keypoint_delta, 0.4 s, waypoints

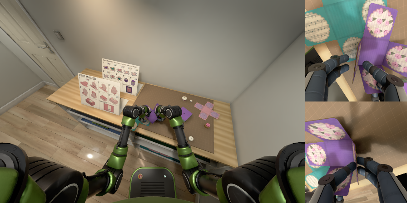R 49 717 400, -11 99 13, 68 17 -71, 0, tips 0 -7 145, 12 7 147, -12 7 146. L -50 719 400, 12 98 12, 69 -17 70, 28, tips 0 22 146, 12 -23 147, -12 -22 147. Base. Head 0 52. Camera 807, 0 79 62, 100 0 0

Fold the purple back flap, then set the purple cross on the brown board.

R500500500t500508497i500490496m500493497 L500501500488502488512496512t500491500i500508500m500509500 B500500500
